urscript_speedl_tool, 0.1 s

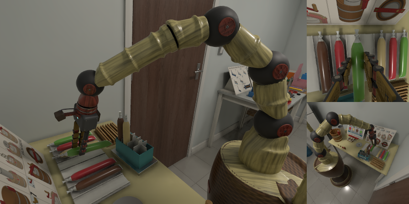R -250 421 543, -25 96 13, -62 -26 74, 29. Base. Camera 540, 3 37 93, 100 -7 0

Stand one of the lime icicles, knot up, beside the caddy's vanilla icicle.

speedl(in_tool([-0.004, -0.012, -0.168, 0.30, 0.61, 0.00]), a=5)
rq_move(254)
set_base([0.000, 0.000, 0.00])
